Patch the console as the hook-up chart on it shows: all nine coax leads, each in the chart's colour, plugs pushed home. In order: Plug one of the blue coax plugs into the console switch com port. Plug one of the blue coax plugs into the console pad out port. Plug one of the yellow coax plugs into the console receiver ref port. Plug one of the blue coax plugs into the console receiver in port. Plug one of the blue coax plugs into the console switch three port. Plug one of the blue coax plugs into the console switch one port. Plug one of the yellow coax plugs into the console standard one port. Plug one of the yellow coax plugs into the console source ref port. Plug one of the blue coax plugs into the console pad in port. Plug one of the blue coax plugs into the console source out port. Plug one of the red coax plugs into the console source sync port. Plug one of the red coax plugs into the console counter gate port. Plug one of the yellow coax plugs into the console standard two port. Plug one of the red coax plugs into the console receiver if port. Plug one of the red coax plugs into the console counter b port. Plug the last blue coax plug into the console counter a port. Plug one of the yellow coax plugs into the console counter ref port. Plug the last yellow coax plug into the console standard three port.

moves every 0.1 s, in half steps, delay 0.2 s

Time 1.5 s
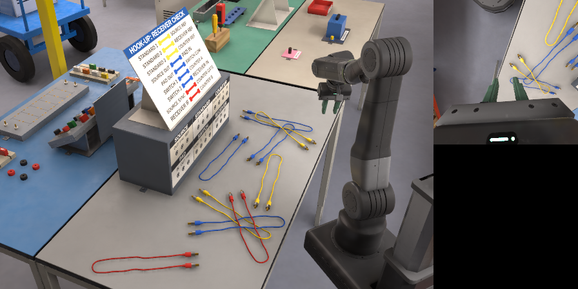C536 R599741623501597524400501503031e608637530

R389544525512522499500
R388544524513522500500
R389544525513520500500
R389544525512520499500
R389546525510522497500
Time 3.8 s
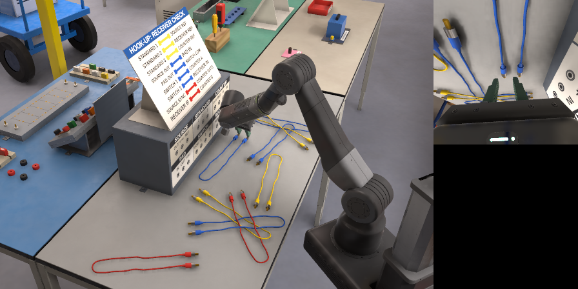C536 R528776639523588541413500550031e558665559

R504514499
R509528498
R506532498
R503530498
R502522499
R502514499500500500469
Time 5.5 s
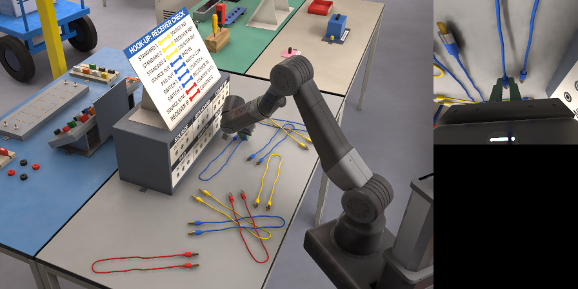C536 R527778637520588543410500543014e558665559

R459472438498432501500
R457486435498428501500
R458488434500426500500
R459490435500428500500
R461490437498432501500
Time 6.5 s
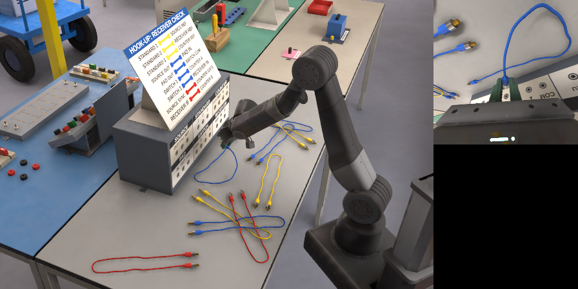C536 R507768607469588536425500434014e568650540

R466500465499456498500
R459508475497464500500
R455514486498472501500
R465514496500484500500
R480510503500494500500
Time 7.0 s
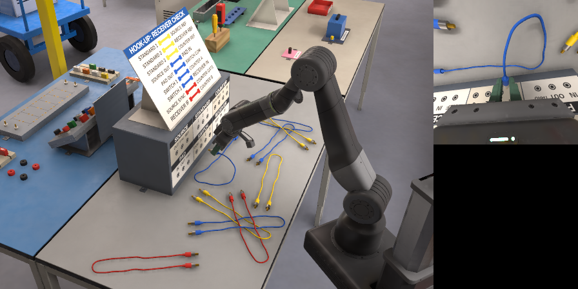C536 R496769598458588521455500410014e567650539

R492504503
hold
hold
R490498500500498500500
R477498500
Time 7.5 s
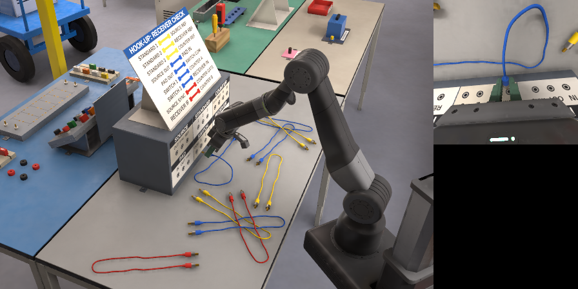C536 R492771598457588519460500408014e563653541

R478498501
R485496504
R489498506
R486498505
R485498506
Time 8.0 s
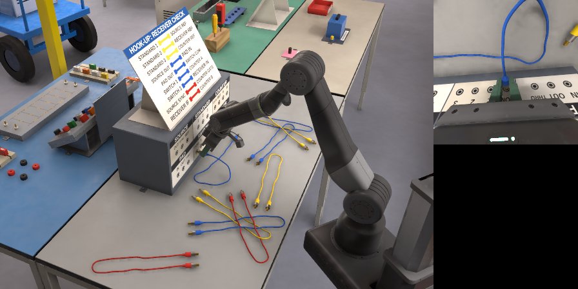C536 R487771599457589518461500408014e560655542

R482498509501500502500
R482498509
hold
R497498502
R502498499
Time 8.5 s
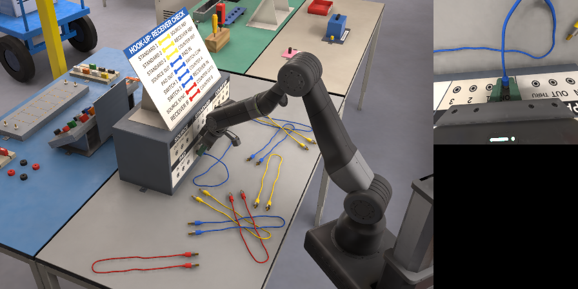C536 R485771600458589518461500408014e558656542

R504498499
hold
hold
R502498499500500500516
hold
hold
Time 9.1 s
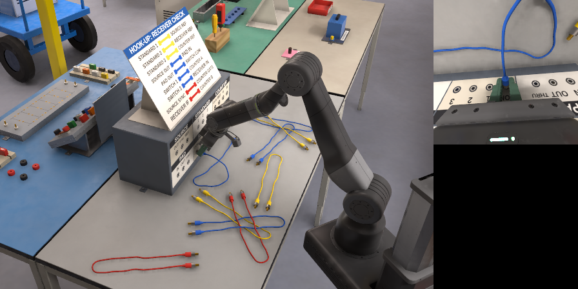C536 R485771600457588518461500408014e559656542

hold
R507490500
R513474498500504500500
R525462506500516500500
R538460521500532500500
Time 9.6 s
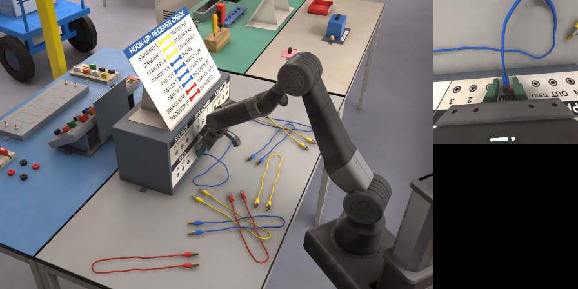C536 R485771600457588518461500408030e559656542

R544470535500544500500
R539488543501552502500
R536500545501554502500
R537504547500556500500
R541502552500562500500
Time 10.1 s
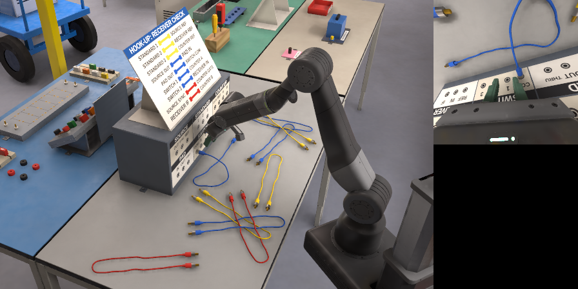C536 R494763607465588531434500425030e565651540

R543504555502566499500
R545506557502568499500
R546508558501570502500
R549512559501570502500
R549518559500570500500
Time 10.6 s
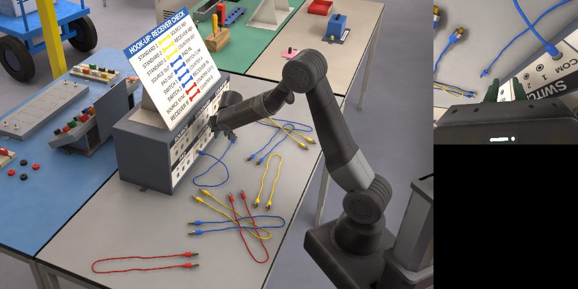C536 R506765623491588546402500481030e561656547

R541528552500562500500
R533538540502550499500
R524536525502534499500
R514530512500516500500
R507518502
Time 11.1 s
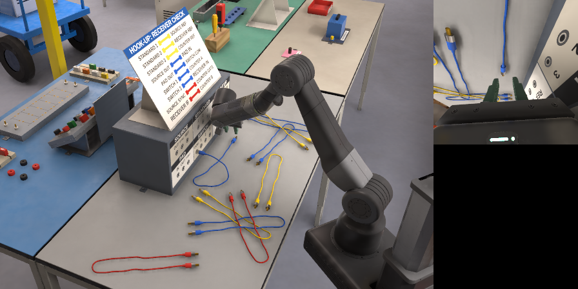C536 R515772636516588544406500533030e555665556

R502506499501500502500
hold
R502498499500500500500
hold
hold
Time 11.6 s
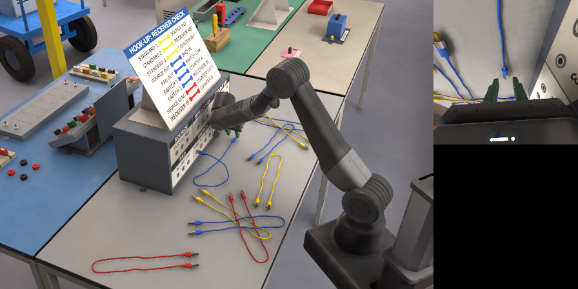C536 R517776638519588543408500540030e553668558

R505510504
R506522508
R505530506
R502528503
R503522500
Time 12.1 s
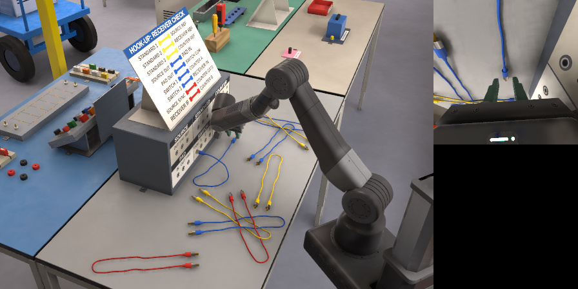C536 R517780639519588543408500540030e552670560

R502514499500500500470
hold
hold
hold
R504498499
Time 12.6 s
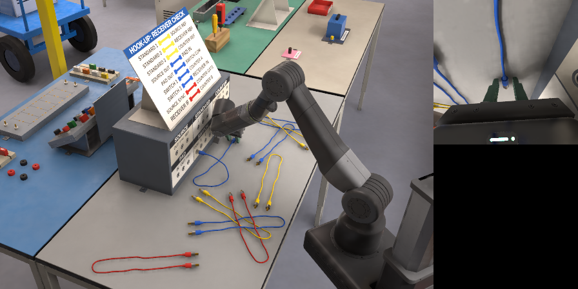C536 R517784639519588543408500540030e551672561

hold
R502496499
R500484497
R500468493501496502500
R492446476501484502500
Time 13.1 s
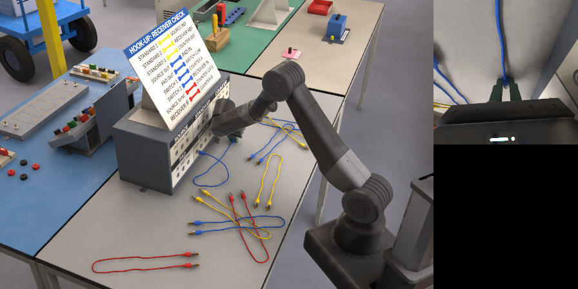C536 R518784639519588543408500540014e551672561

R484432455500470500500
R471438432499456498500
R464456415500446500500
R459472405500440500500
R460482403500438500500
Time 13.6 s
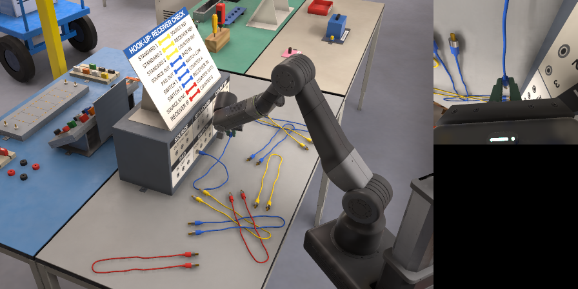C536 R513771630509588546402500520014e557661551

R460490403498436501500
R460494403498436501500
R461496401498438501500
R461496401498438501500
R461498404499438498500
